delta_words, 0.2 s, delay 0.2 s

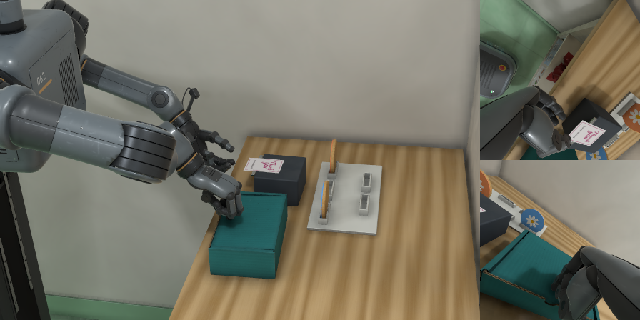R -66 910 1345, 9 100 -1, 94 -9 -33, 0, tips 23 43 81, 23 45 123, 6 44 75, -13 40 67. L -70 904 1609, 86 12 -50, 11 -99 -5, 26, tips 17 -25 124, 25 -68 125, 6 -68 125, -13 -40 67. Base. Camera 1781, -2 50 87, 100 4 0

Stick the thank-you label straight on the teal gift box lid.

R right 1 up 4 near 7 tipaway 0t500501500i500502501m500501500r500500500 L right 7 down 8 away 4 tipright 2t500500500i500500499r500499499
